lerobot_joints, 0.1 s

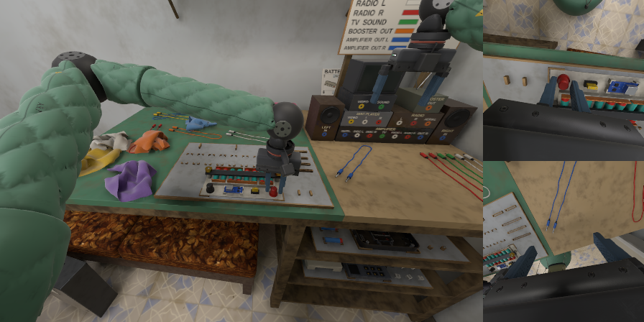R joints 100 52 -70 102 -78 115 -126, 727 -307 1087, 0 0 -100, 0 -100 0, 110. L joints 109 32 -100 127 102 -81 -87, 547 2 863, 0 0 -100, 0 100 0, 27. Torso joints 455. Base. Camera 148 16 1232, 80 17 -57, 21 -98 0
{"right_j1.pos": 100.0, "right_j2.pos": 51.8, "right_j3.pos": -70.1, "right_j4.pos": 101.9, "right_j5.pos": -77.6, "right_j6.pos": 115.3, "right_j7.pos": -126.0, "right_grip.pos": 100, "left_j1.pos": 108.6, "left_j2.pos": 32.0, "left_j3.pos": -100.3, "left_j4.pos": 127.3, "left_j5.pos": 102.0, "left_j6.pos": -80.6, "left_j7.pos": -87.0, "left_grip.pos": 25, "t1.pos": 455.5, "forward.pos": 0.0, "left.pos": 0.0, "turn_left.pos": 0.0}

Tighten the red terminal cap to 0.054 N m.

{"right_j1.pos": 100.0, "right_j2.pos": 51.8, "right_j3.pos": -70.1, "right_j4.pos": 102.0, "right_j5.pos": -77.6, "right_j6.pos": 115.3, "right_j7.pos": -126.0, "right_grip.pos": 100, "left_j1.pos": 109.3, "left_j2.pos": 32.1, "left_j3.pos": -99.3, "left_j4.pos": 127.0, "left_j5.pos": 103.3, "left_j6.pos": -81.4, "left_j7.pos": -87.4, "left_grip.pos": 25, "t1.pos": 455.6, "forward.pos": 0.0, "left.pos": 0.0, "turn_left.pos": 0.0}
